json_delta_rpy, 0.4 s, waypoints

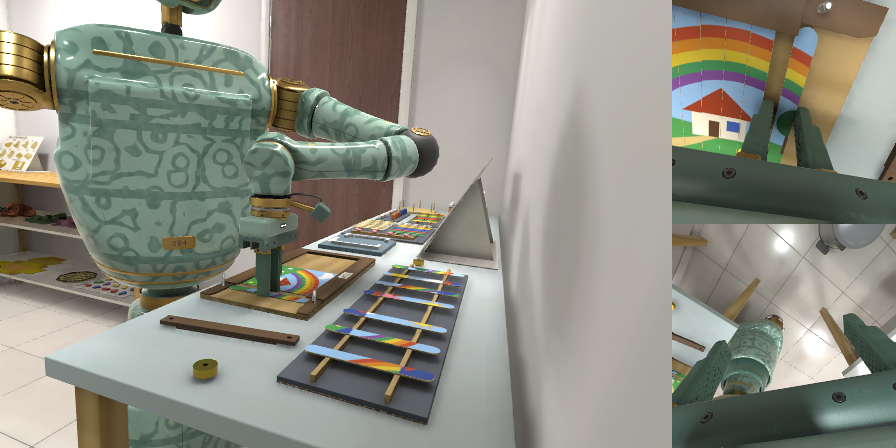R 529 -355 324, 0 0 -100, 0 -100 0, 110. L 333 116 22, 1 -1 -100, 63 -77 1, 22. Base. Camera 946 -106 240, -86 48 -16, 48 87 5

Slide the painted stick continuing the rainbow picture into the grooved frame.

{"right": {"position": {"x": 0.0, "y": -0.2, "z": 0.5}, "rotation": {"roll": 0.0, "pitch": -0.1, "yaw": 0.0}}, "left": {"position": {"x": 0.8, "y": 45.3, "z": 38.5}, "rotation": {"roll": 0.1, "pitch": 0.0, "yaw": 0.1}}, "base": {"forward": 0.1, "left": 0.5, "turn_left": 0.0}}
